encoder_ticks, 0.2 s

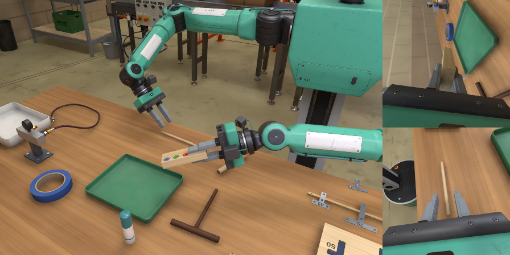R joints 76 92 -95 96 134 -68 85, 448 -513 63, 10 67 -73, 99 -15 0, 32. L joints 69 0 -81 75 -142 20 -68, 668 -295 145, 44 -86 -26, 1 30 -95, 20. Torso joints 630. Camera 1202 -52 618, -75 -36 -55, -42 91 -1
2915,3099,968,3135,3576,1270,3019,32,2827,2053,1122,2899,433,2272,1273,20,630

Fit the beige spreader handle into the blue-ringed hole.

2910,3106,965,3135,3580,1274,3016,32,2827,2053,1123,2899,432,2271,1273,1,630
